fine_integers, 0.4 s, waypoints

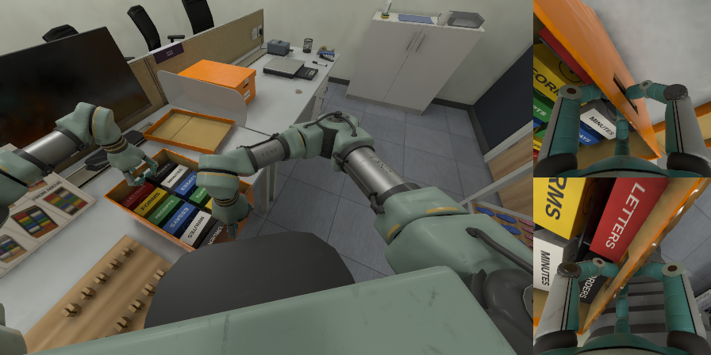R 334 42 114, 0 0 -100, -60 -80 0, 10, tips 0 -14 132, 11 6 133, -11 7 133. L 559 351 113, 0 0 -100, 59 81 0, 10, tips 0 15 133, 11 -7 132, -10 -6 133. Base. Head -10 52. Camera 100 -11 621, 60 -11 -79, -17 -98 0
33377,4232,11356,-29795,9900,-59,1012,0,-1361,13233,1112,607,13268,-1108,660,13253,55942,35069,11296,9768,29838,-9,1026,0,1453,13256,1096,-662,13246,-1038,-610,13286,0,0,0,-1738,9081

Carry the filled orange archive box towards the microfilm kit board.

33378,4234,11353,-29794,9900,-61,0,0,-623,13248,379,201,13277,-485,280,13262,55940,35075,11293,9769,29844,14,0,0,702,13253,475,-293,13256,-403,-248,13289,-2,5,-5,-1742,9076
